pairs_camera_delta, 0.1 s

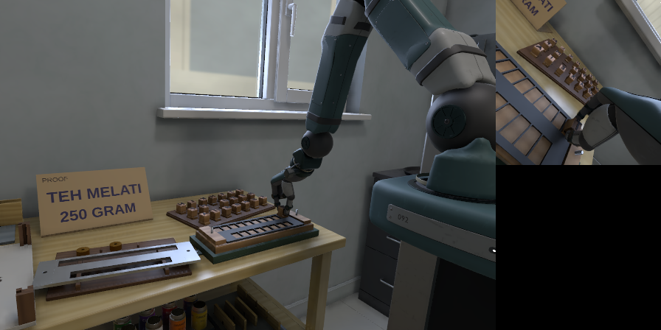R 100 126 934, 3 97 25, -56 -19 80, 9, tips 15 29 124, 15 61 125, 6 45 63. Base. Camera 365, 5 -98 -20

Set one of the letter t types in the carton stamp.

position x=+0 y=+0 z=+0 grip=-9 thumb thumb_x=+1 thumb_y=+8 thumb_z=-2 index index_x=+1 index_y=-8 index_z=-2 middle middle_x=+0 middle_y=+0 middle_z=+0 | base forward=+0 left=+0 turn_left=+0.0
